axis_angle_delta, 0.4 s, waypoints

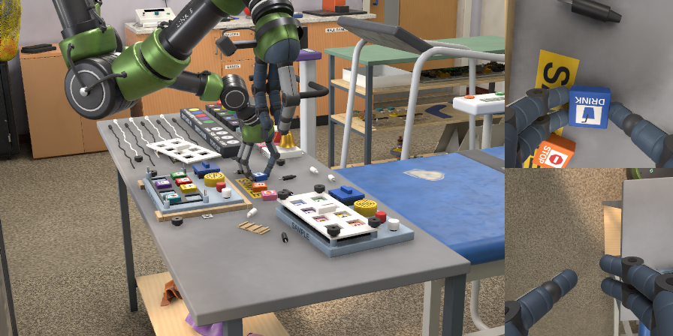R 378 -547 1151, 0 0 -100, -4 100 0, 20, tips 0 -19 145, 12 18 147, -12 18 147. L 587 191 824, -2 0 -100, 98 17 -2, 32, tips 0 25 145, 12 -24 147, -12 -23 147. Base. Camera 48 -1457 1387, 29 91 -30, 95 -31 -3

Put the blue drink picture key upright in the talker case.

right position: 0.0 0.0 0.0; gripper: 2.0; thumb: 0.0 0.0 0.0; index: 0.0 0.0 0.0; middle: 0.0 0.0 0.0
left position: -3.2 0.3 7.0; rotation: -0.02 -0.01 1.00 15.7; gripper: 1.7; thumb: 0.0 -0.8 -0.2; index: 0.0 0.6 -0.2; middle: 0.0 0.8 -0.2
base: 0.0 0.0 0.0
